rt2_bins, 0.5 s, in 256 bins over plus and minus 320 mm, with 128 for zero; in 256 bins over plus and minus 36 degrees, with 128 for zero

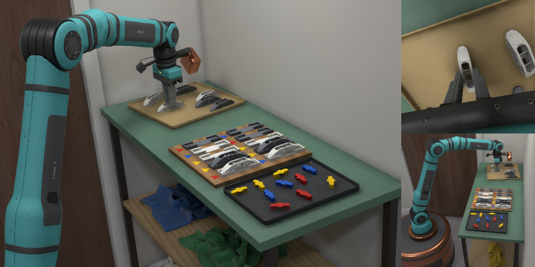R 660 504 30, 0 0 -100, -13 99 0, 20. Camera -30 -1305 761, 36 84 -40, 90 -43 -9

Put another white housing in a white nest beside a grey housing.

0 130 121 147 128 128 128 255
